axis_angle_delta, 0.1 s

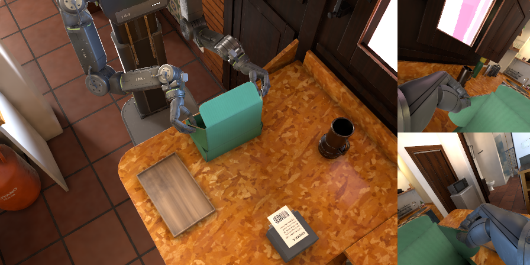R 581 -23 195, 82 42 -38, 46 -89 0, 0, tips 13 32 104, 17 42 104, 4 43 106, -10 45 102, -23 47 91. L 566 242 199, 87 -33 -37, -36 -93 -1, 0, tips 12 -34 104, 16 -44 105, 3 -45 106, -10 -47 102, -24 -47 91. Base. Camera 1149 -221 1307, -43 17 -89, 44 90 -5

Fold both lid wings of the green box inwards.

right position: -1.3 1.4 -0.5; rotation: -0.01 0.03 1.00 2.0; thumb: 0.2 1.7 -0.8; index: 0.0 -0.7 -0.3; middle: 0.0 -0.7 -0.4; ring: 0.1 -0.3 -0.1; little: 0.0 -0.1 0.0
left position: -1.1 -1.5 -0.4; rotation: -0.01 0.02 -1.00 2.5; thumb: 0.3 -2.0 -0.9; index: 0.0 1.1 -0.5; middle: 0.1 0.9 -0.5; ring: 0.0 0.3 -0.2; little: 0.0 0.0 0.1
base: 0.0 0.0 0.0
